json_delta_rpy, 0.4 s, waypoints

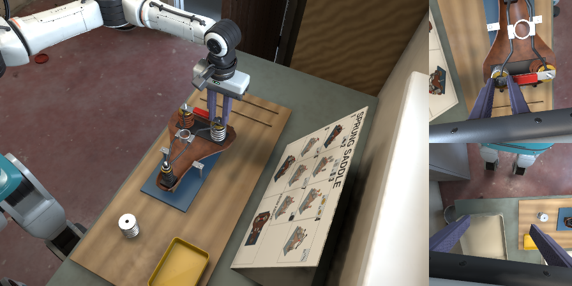R 342 -6 389, 0 0 -100, 0 100 0, 128. L 405 586 160, 0 0 -100, -98 -19 0, 27. Base. Camera 746 100 870, -34 47 -81, 79 61 2

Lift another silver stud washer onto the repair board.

{"right": {"position": {"x": 0.0, "y": 0.2, "z": -0.1}}, "left": {"position": {"x": 0.0, "y": 0.1, "z": -2.8}, "rotation": {"roll": 0.0, "pitch": -0.1, "yaw": 0.1}, "grip": 0.09}, "base": {"forward": -0.2, "left": 0.0, "turn_left": 0.0}}
